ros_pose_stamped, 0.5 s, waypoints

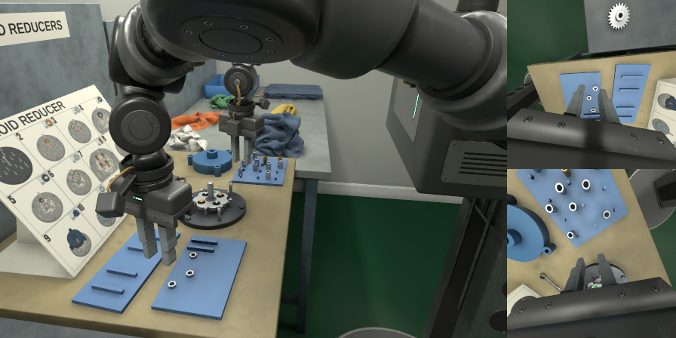R 492 -106 936, 1 1 -100, -94 34 0, 25. L 520 330 968, 0 0 -100, 96 -29 0, 26. Base. Camera 300 713 1306, 17 -89 -43, -98 -19 0
right_pose: {position: {x: 0.4919, y: -0.1061, z: 0.9359}, orientation: {x: -0.576, y: 0.817, z: 0.000, w: 0.004}}
right_gripper: {position: 0.0246}
left_pose: {position: {x: 0.5200, y: 0.3299, z: 0.9676}, orientation: {x: -0.802, y: -0.598, z: -0.002, w: 0.001}}
left_gripper: {position: 0.0262}
base: {forward: 0.0000, left: 0.0000, turn_left: 0.000}

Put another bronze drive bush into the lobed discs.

right_pose: {position: {x: 0.4560, y: -0.2338, z: 0.9136}, orientation: {x: -0.576, y: 0.817, z: 0.000, w: 0.001}}
left_pose: {position: {x: 0.5201, y: 0.3301, z: 0.9674}, orientation: {x: -0.802, y: -0.598, z: -0.002, w: 0.001}}
